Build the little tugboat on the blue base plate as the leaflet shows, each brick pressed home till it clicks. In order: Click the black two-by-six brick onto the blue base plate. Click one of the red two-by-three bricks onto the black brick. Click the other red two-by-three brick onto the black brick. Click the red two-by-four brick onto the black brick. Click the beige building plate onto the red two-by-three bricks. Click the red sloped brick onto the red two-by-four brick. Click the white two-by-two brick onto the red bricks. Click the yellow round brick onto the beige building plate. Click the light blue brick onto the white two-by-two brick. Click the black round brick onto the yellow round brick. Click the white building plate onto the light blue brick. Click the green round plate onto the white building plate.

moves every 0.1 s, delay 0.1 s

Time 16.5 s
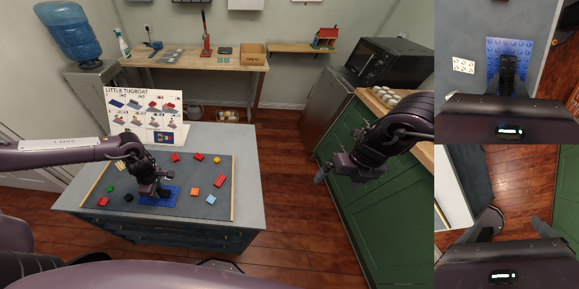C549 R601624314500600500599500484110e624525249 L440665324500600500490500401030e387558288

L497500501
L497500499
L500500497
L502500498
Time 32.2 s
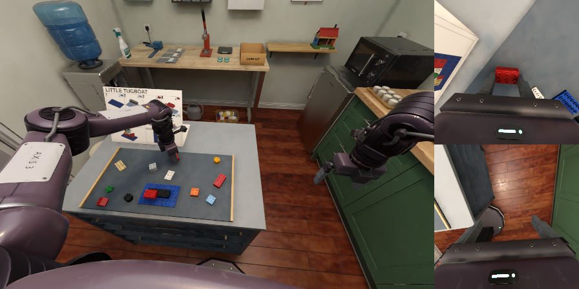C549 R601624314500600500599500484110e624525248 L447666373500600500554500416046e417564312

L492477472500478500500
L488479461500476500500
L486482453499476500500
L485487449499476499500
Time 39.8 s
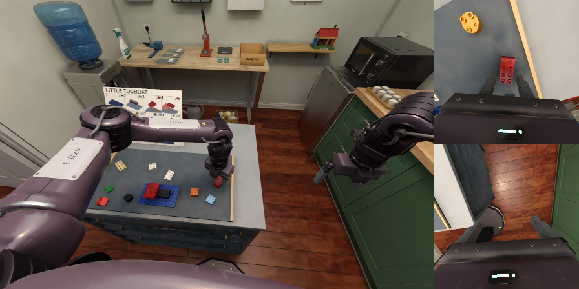C549 R600624314500600500599500484110e623525249 L504664339500600500584500446045e439567319

L499510499500500500460
L499504499500500500460
L499500499500500500460
L499499499
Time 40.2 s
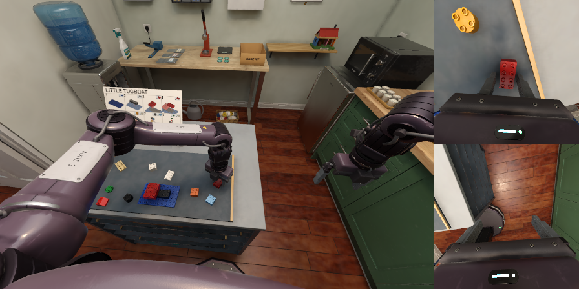C549 R600624314500600500599500484110e623525249 L504668339500600500584500446045e440569318

L499499499500500500460
hold
L499498499500501499500
L498492498500506499500
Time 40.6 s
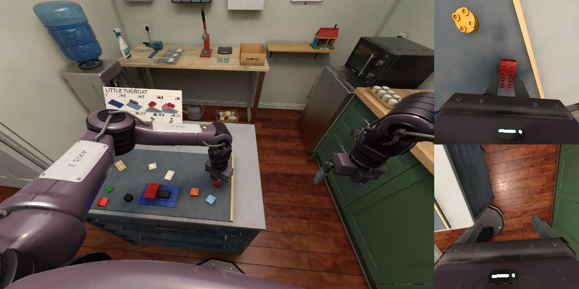C549 R600624314500600500599500484110e623525249 L504668339500600500584500446030e440569318

L494484498500512500500
L482479495500517500500e484481500
L469478491500521500500
L458481488500522500500
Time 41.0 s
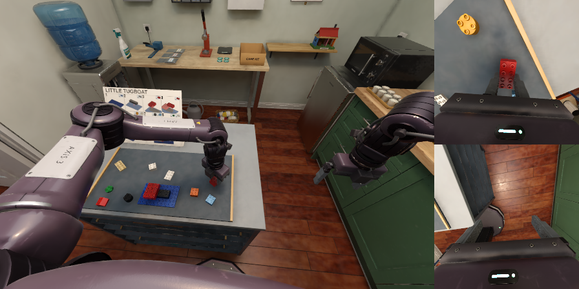C549 R600624314500600500599500484110e623525249 L499661338500600500571500430030e435564318

L451485487500523500500
L447488486500523500500
L447490486499522501500
L447493486499523501500e459490476
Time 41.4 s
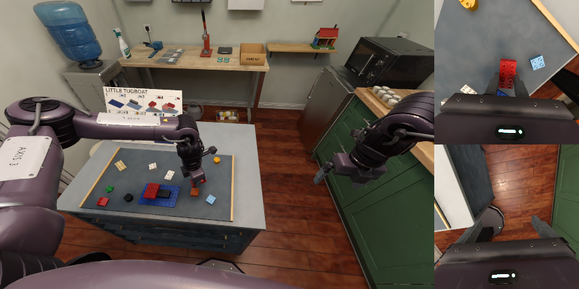C549 R601624314500600500599500484110e624525249 L478655332500600500542500409030e416558312

L448495486500523500500e458490471
L452497486500523500500
L457500488500522500500
L465502490500519500500
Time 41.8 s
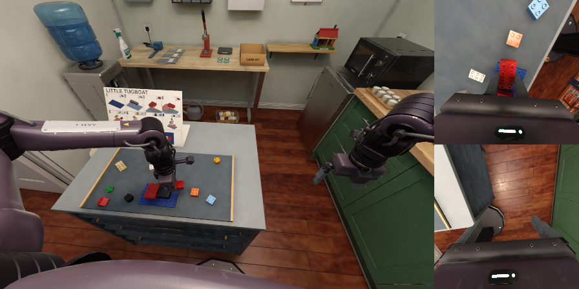C549 R601624314500600500599500484110e624525249 L456653327500600500508500400030e397555299

L475502493500515500500
L486502496500508501500
L494501498
hold
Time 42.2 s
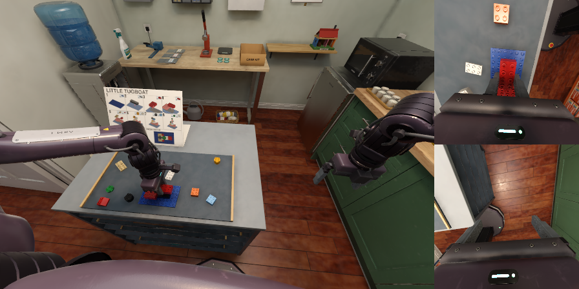C549 R601624314500600500599500484110e624525249 L447655324500600500490500400030e389555291

hold
hold
hold
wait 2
L501500499
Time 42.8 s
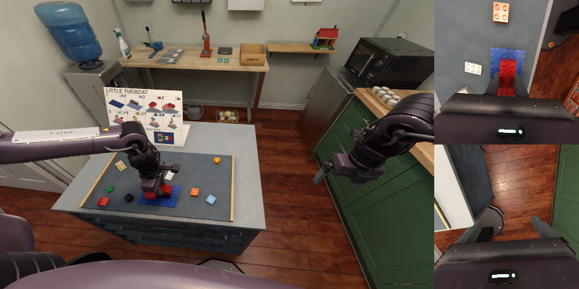C549 R601624314500600500599500484110e624525249 L447655324500600500491500400030e389555290

hold
hold
hold
L500506499
L500513499
